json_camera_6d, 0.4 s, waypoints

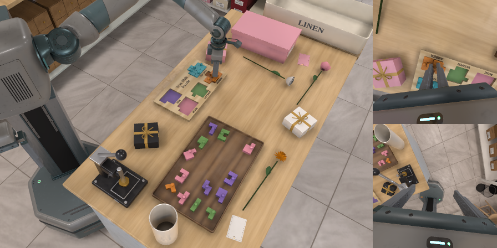R -452 126 815, 0 57 82, -89 37 -26, 128. L 138 -245 1495, 0 57 82, -13 81 -57, 12. Base. Camera 1142, 0 -57 -82
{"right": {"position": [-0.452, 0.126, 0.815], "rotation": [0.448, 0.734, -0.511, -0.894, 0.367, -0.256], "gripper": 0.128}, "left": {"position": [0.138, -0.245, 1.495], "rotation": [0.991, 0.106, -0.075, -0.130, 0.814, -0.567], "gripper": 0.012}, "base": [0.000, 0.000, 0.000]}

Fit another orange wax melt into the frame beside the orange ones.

{"right": {"position": [-0.452, 0.126, 0.815], "rotation": [0.448, 0.733, -0.512, -0.894, 0.368, -0.255], "gripper": 0.128}, "left": {"position": [0.138, -0.238, 1.505], "rotation": [0.991, 0.110, -0.081, -0.137, 0.812, -0.567], "gripper": 0.007}, "base": [0.000, 0.000, -0.001]}
